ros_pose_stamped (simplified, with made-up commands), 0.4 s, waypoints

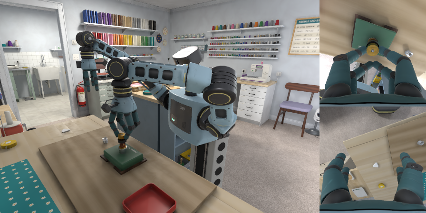R 522 -205 209, 0 0 -100, 0 100 0, 112, tips 19 -66 131, 19 66 131, -19 66 131, -19 -66 131. L 466 174 109, 0 0 -100, 56 -83 0, 20, tips 19 18 131, 19 -19 131, -19 -6 128, -19 7 128. Base. Camera 618 721 384, -44 -84 -31, -89 46 1
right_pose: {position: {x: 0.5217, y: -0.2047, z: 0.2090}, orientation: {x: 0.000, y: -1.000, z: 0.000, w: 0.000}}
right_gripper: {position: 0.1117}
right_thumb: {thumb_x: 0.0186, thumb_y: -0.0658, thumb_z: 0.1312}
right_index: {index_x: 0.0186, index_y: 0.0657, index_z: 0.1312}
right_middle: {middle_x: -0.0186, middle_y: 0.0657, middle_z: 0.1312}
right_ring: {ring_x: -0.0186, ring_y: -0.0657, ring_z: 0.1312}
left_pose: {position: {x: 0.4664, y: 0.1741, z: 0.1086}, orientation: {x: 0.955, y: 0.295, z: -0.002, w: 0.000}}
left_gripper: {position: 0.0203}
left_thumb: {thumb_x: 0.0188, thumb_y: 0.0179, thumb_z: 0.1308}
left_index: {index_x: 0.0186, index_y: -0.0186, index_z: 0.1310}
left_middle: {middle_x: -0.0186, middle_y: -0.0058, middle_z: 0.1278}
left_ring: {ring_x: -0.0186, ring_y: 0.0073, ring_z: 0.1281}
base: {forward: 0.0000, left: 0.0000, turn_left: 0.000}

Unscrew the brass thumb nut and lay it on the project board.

right_pose: {position: {x: 0.5217, y: -0.2045, z: 0.2091}, orientation: {x: 0.000, y: -1.000, z: 0.000, w: 0.000}}
left_pose: {position: {x: 0.4834, y: 0.1663, z: 0.1093}, orientation: {x: 0.672, y: 0.740, z: 0.000, w: -0.002}}
left_gripper: {position: 0.0056}
left_thumb: {thumb_x: 0.0186, thumb_y: 0.0134, thumb_z: 0.1297}
left_index: {index_x: 0.0176, index_y: -0.0113, index_z: 0.1290}
left_middle: {middle_x: -0.0186, middle_y: -0.0083, middle_z: 0.1287}
left_ring: {ring_x: -0.0186, ring_y: 0.0088, ring_z: 0.1286}
